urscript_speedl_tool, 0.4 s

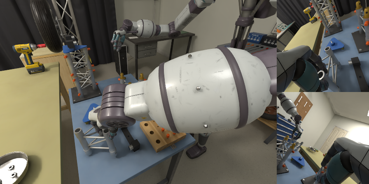R -167 309 977, -23 82 -52, -33 -57 -75, 12, tips 21 36 154, 23 81 155, 9 55 93. L -124 424 305, 0 100 0, 79 0 -61, 18, tips 22 -39 152, 34 -77 155, 9 -78 155. Base. Camera 1283, 0 60 80, 100 1 0

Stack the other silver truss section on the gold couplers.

speedl(in_tool([0.000, 0.000, 0.000, 0.00, 0.00, 0.00]), a=5) # right
rq_move(231) # right
set_thumb([0.000, 0.000, 0.000]) # right
set_index([0.000, 0.000, 0.000]) # right
set_middle([0.000, 0.000, 0.000]) # right
speedl(in_tool([0.045, -0.040, -0.161, 0.20, 0.08, 0.33]), a=5) # left
rq_move(248) # left
set_thumb([0.000, 0.000, 0.000]) # left
set_index([-0.001, 0.002, -0.003]) # left
set_middle([-0.001, 0.002, -0.002]) # left
set_base([0.000, 0.000, 0.000])
